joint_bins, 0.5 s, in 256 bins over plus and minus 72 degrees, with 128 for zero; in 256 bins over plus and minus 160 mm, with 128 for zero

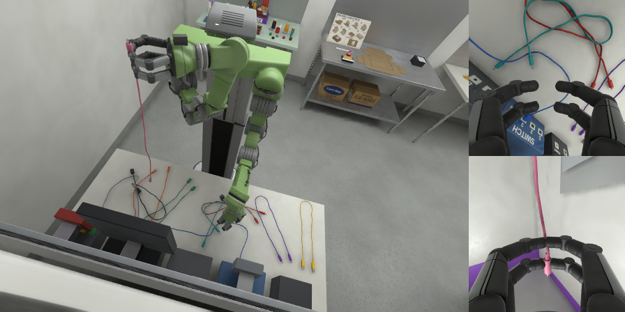R joints -44 66 62 34 39 116 69, 494 -144 823, 51 -86 -1, 86 51 0, 0, tips 17 -6 131, 18 4 130, -18 11 129, -18 -10 129. L joints -1 2 59 58 106 161 70, 545 198 128, 3 4 -100, -78 62 0, 23, tips 18 19 131, 18 -20 130, -18 -20 131, -18 19 130. Torso joints 745. Base. Camera 893 155 1124, -59 -2 -81, -22 96 14

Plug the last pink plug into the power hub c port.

115 144 103 115 117 144 139 0 128 128 128 128 128 128 128 128 128 128 128 128 127 129 126 130 122 134 143 46 128 128 128 128 128 128 128 128 128 128 128 128 128 128 128 128
